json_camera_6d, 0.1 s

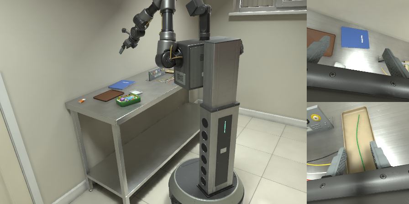R 272 -350 2199, -57 44 69, 61 -35 72, 49. L -195 -386 1685, -45 35 82, 63 -53 57, 110. Base. Camera 1485, -6 -92 -39
{"right": {"position": [0.272, -0.350, 2.199], "rotation": [-0.553, -0.830, 0.067, 0.605, -0.346, 0.717], "gripper": 0.049}, "left": {"position": [-0.195, -0.386, 1.685], "rotation": [-0.631, -0.776, -0.017, 0.632, -0.526, 0.569], "gripper": 0.110}, "base": [0.000, 0.000, 0.000]}

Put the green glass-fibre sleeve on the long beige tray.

{"right": {"position": [0.297, -0.382, 2.162], "rotation": [-0.533, -0.845, 0.043, 0.605, -0.345, 0.717], "gripper": 0.056}, "left": {"position": [-0.195, -0.386, 1.685], "rotation": [-0.630, -0.776, -0.017, 0.632, -0.526, 0.569], "gripper": 0.110}, "base": [0.000, 0.000, 0.000]}
